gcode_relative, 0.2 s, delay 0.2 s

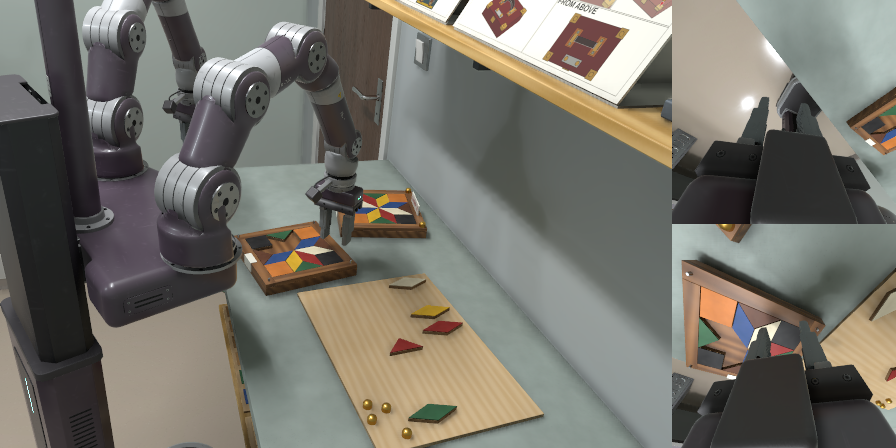R 452 -54 75, 0 1 -100, 42 -91 -1, 43. L 325 370 159, 1 0 -100, 30 -95 1, 42. Base. Camera -314 -972 756, 56 67 -48, 79 -61 6

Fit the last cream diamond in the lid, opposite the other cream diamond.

T1 G91 G1 X17.7 Y-41.5 Z-3.1 A0.0 B0.0 C-3.7 S43.2
